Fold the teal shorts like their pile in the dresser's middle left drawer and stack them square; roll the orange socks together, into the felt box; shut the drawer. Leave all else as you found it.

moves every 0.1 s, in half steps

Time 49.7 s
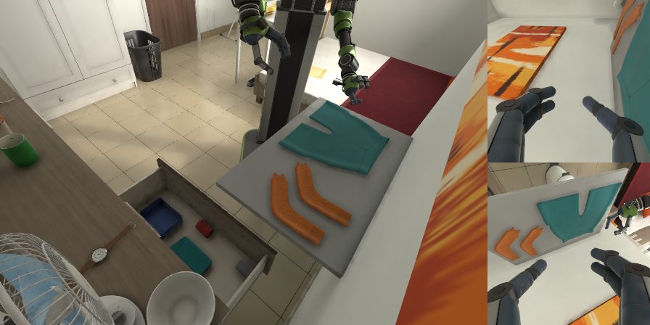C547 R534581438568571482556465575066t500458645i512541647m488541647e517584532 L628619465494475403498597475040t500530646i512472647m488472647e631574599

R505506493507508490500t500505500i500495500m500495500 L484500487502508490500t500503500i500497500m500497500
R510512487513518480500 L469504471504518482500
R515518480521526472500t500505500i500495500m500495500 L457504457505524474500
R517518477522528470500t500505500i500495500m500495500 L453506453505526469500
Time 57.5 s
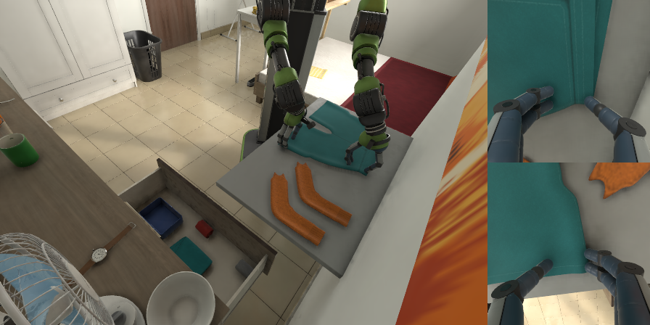C547 R557652427501600497432498426047t500468646i512531647m488531647e532561494 L618653398497600496575499434046t500532646i512469647m488469647e621567492

L499506502
R498502504 L501506503
L500508504
L501508503
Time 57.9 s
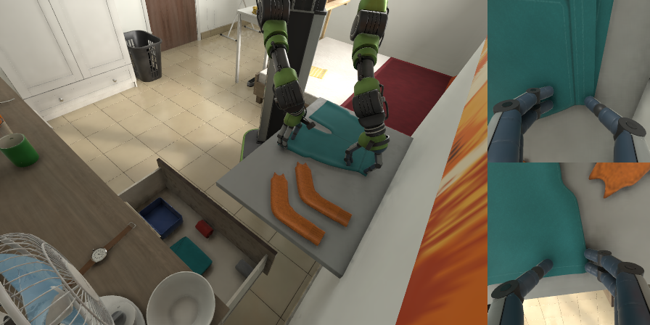C547 R556653427501600497432498426047t500468646i512531647m488531647e532561494 L618654398497600496575499434046t500532646i512469646m488469647e620566491

hold
R499500502 L500506504
R500502500 L500504504
R500502500
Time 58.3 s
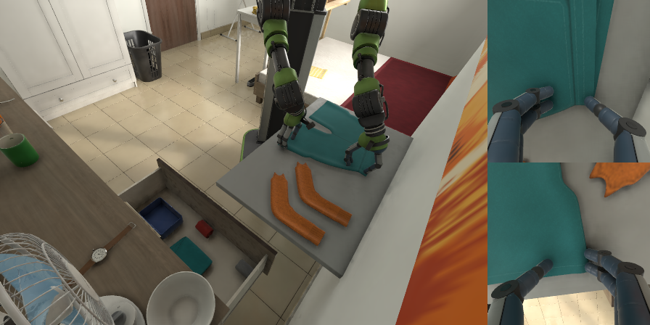C547 R556653427501600497432498426047t500468646i512531647m488531647e532560493 L617654398497600496575499434046t500532646i512469646m488469647e620566491

hold
R500502504
Lt500500499i500499501
Lm500499500
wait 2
Rm500499499
R499502502 L500506504t500500501
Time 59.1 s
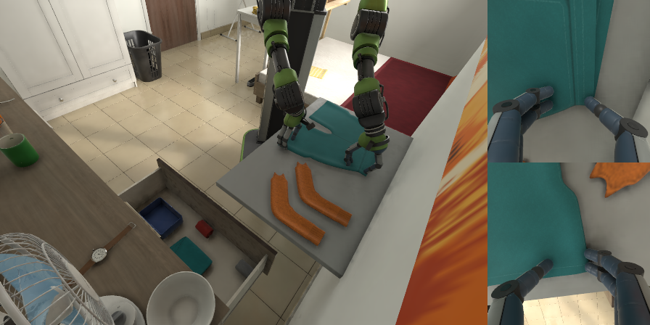C547 R556654427501600497432499426046t500468646i512531647m488531647e532560493 L617654398497600496575499434046t500532645i512469646m488469647e620566491

hold
hold
hold
hold
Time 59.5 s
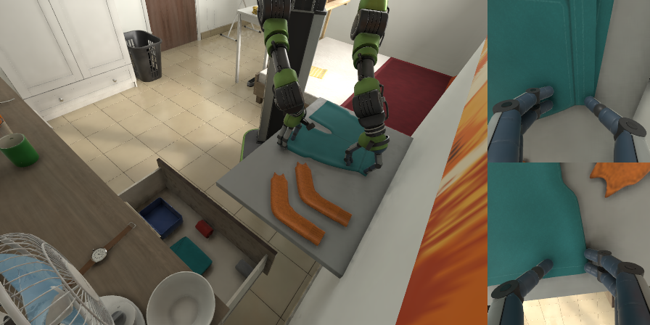C547 R556654427501600498432499426046t500468646i512531647m488530646e532559492 L617654398497600496575499434046t500532646i512469646m488469647e620566491

R499504502
Rt500500499
R498502504
Rm500501501 Lt500499500
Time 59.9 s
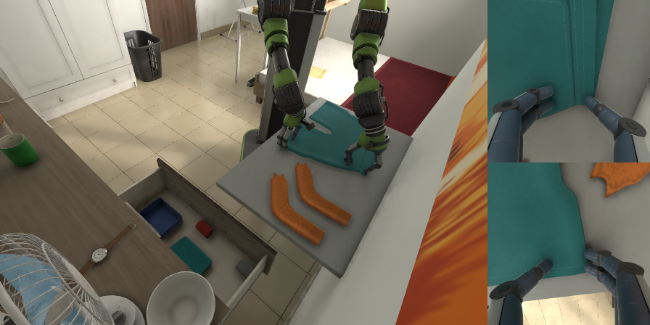C547 R556654427501600498432499426046t500468645i512531647m488530646e532558491 L617654398497600496575499434046t500532646i512469646m488469647e620566491

hold
Rt500501501
Li500499501
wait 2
R500502504t500505500i500494499m500495500 Lt500495500i500505501m500505500
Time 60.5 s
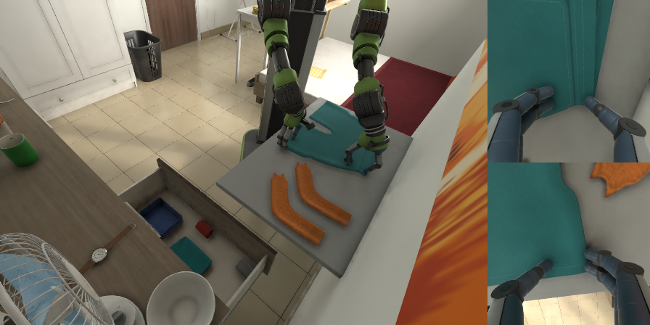C547 R557654427501600497432499426046t500468645i512531647m488531647e532559492 L618654398497600496575499434045t500532646i512469646m488469647e620566491

L498506506i500505500
R502504505t500505500i500494500m500495500 L497506507t500495500m500505500
R503504508t500505500i500495500m500495500 L496508509t500495500i500505500m500505500
R503502508t500505500i500495500m500495500 L496506509t500495500i500505500m500505500
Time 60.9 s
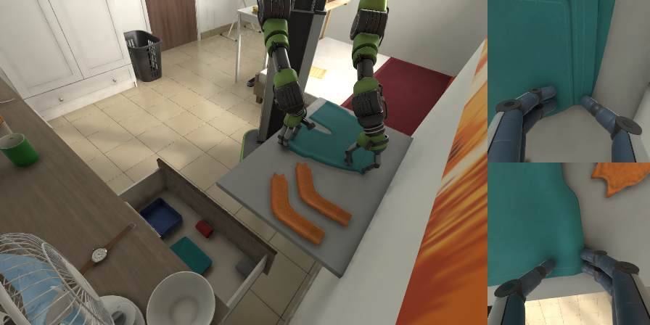C547 R557654427501600497432499426035t500473645i512525647m488525647e532559492 L617654398497600496575499434035t500526646i512473646m488475647e620566491

R505504509t500505500i500495500m500495500 L496506509t500495500m500505500
R503504508t500505500i500495500m500495500 L496506509t500495500i500505500m500505500
R503504508t500505500i500495500m500495500 L496508509t500495500m500505500
R503504508t500505500i500495500m500495500 L494508508t500495500i500504500m500505500
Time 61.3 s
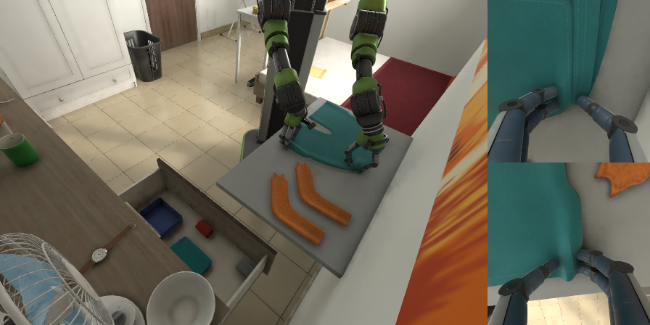C547 R558654428501600497432499426025t500477645i512519647m488520647e532561494 L616654399497600496575499434026t500521646i512476646m488480647e620567492

R502504510t500505500i500495500m500495500 L494506508t500495500i500504500m500505500
R503504508t500505500i500495500m500495500 L496506509t500495500i500504501m500506500
R503504508t500505500i500495500m500495500 L496506509t500495500i500504501m500506500
R503504508t500505500i500495500m500495500 L496508509t500495500i500504501m500506500
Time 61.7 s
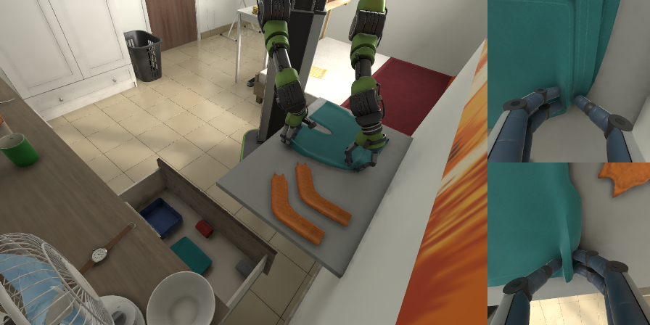C547 R558654429501600497432499426015t500482645i512514647m488514646e532562495 L615654399497600496575499434017t500517646i512480647m488484647e620567493

Rt500505500i500495500m500495500 L497508507t500495500i500505500m500507499
Rt500505500i500494500m500495500 Lt500495500i500505500m500507499
Rt500505500i500494499m500495500 Lt500494500i500505500m500507499
Rt500505500i500493499m500495500 Lt500494500i500505500m500507499
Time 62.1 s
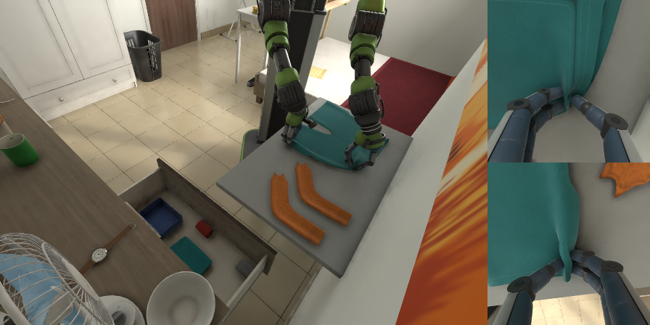C547 R559654429501600497432499426006t500486646i512510647m488509647e533562495 L615654399497600496575499434009t500512646i512484647m488488648e620567493

Rt500499500i500493499m500495500 Lt500494500i500505500m500507499
Rt500499500i500493499m500495500 Lt500494500i500506500m500507499
Ri500492499m500494500 Lt500499500m500503499
Ri500492499m500494500 L502508505t500498499i500502499m500504498
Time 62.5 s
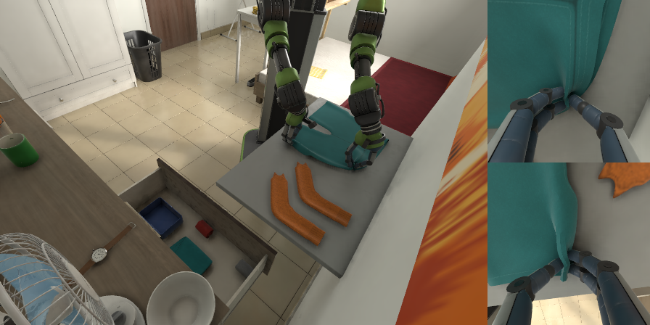C547 R559654429501600497432498426004t500485646i512506648m488505647e533562495 L615653399497600496575499434004t500508646i512486647m488490648e620567493

Rt500502499i500496498m500498499 Lt500494497i500505498m500507497
Rt500507498i500494497m500496498 Lt500491496i500507497m500509496
Rt500511496i500491495m500493496 Lt500489495i500508497m500511496
Rt500518493i500486493m500488494 Lt500484492i500513495m500516493
Rt500523489i500481490m500483491 Lt500479488i500518493m500520491
R498504506i500481490
hold
Lm500520491
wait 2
